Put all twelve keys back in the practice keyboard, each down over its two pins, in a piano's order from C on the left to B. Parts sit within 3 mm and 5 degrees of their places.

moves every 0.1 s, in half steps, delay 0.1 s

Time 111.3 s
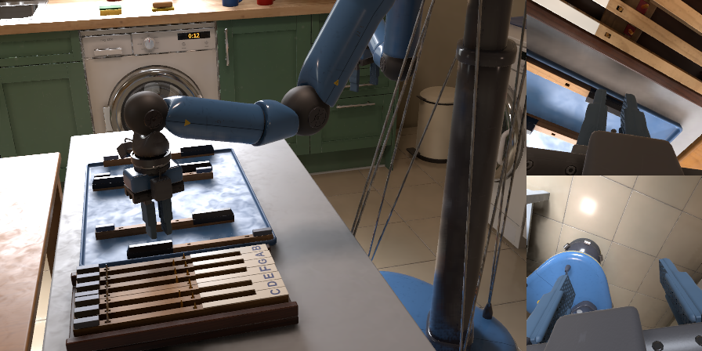C525 R579653748500600500571500570094e589612671 L447644503500600500420500440019e516599540

L501500513500446500500
L500500512500446500500
L500502512501446502500
L499504514501446502500
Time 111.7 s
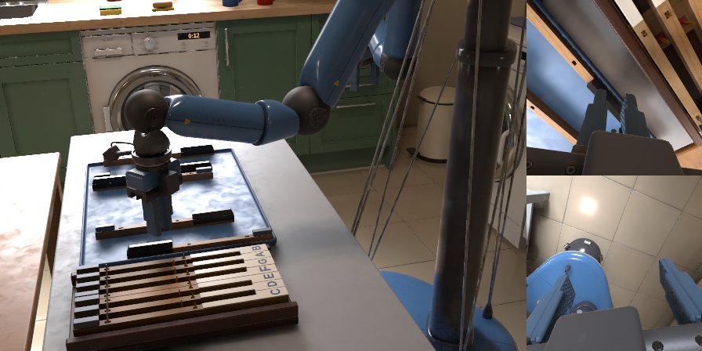C525 R579653748500600500571500570094e589612671 L447645506500600500452500412019e517600541

L499504514500448500500
L499506514500448500500
L501510515500448500500
L501512513500450500500
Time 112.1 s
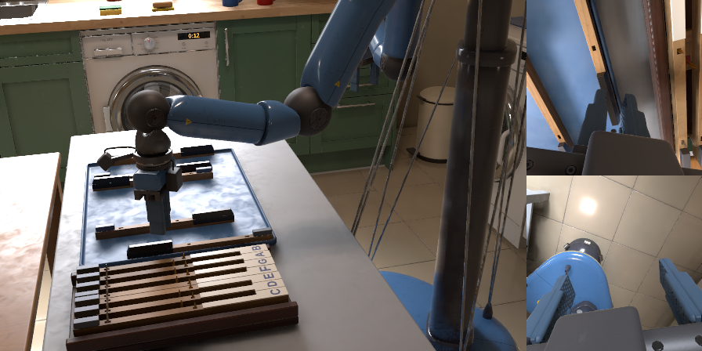C525 R579653748500600500571500570094e589612671 L447646508500600500486500401019e518600542

L500514512500456500500
L500518512500464500500
L500520509500474500500
L501520506500484500500
